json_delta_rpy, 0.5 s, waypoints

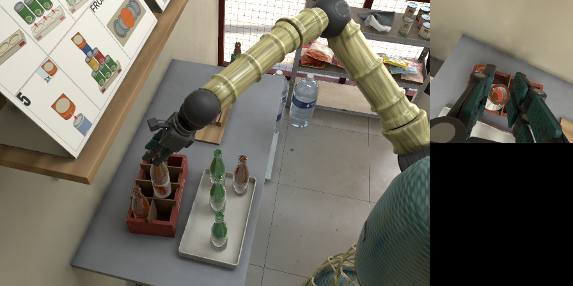R 821 62 329, 57 13 -81, 22 -98 -1, 27. Camera 468 631 1167, 19 -60 -77, -95 -30 0

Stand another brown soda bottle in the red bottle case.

{"arm": {"position": {"x": 64.5, "y": -4.6, "z": -8.0}, "rotation": {"roll": 0.2, "pitch": -0.4, "yaw": -1.4}, "grip": 0.00}}
